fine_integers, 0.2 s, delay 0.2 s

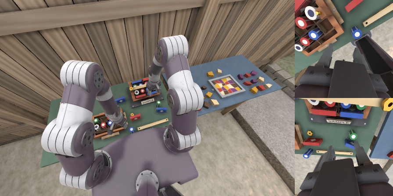R 439 -210 225, 1 0 -100, 26 -96 0, 57. L 280 76 175, 0 1 -100, -70 -71 0, 57. Base. Camera 7 -26 904, 50 -16 -85, -31 -95 0
43922,-20971,22477,-31134,-4188,-127,5707,28021,7593,17492,-29021,11926,76,5745,0,0,0

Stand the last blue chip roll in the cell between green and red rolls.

43936,-20777,22513,-31157,-4190,-123,5707,28019,7750,17484,-29051,11930,52,5745,-2499,-5407,1
